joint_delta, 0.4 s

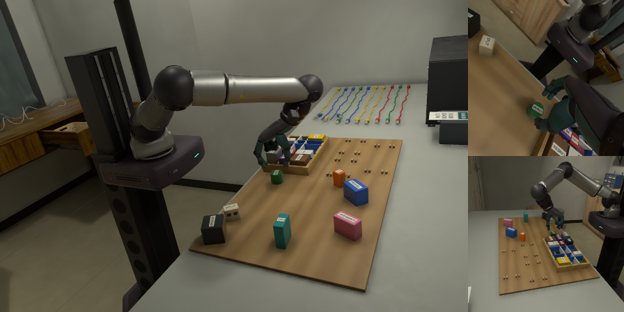R joints 30 65 72 85 -40 106 -142, 458 61 854, 0 0 -100, -98 -18 0, 48, tips 15 15 124, 24 79 126, 6 79 126, -10 40 66, -21 39 60. Torso joints 578. Base. Camera 861 -785 1300, -49 77 -40, 87 47 -17

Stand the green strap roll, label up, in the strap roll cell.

R499519495504483488502501t500500500i499500500m499500500r500500499l500500500
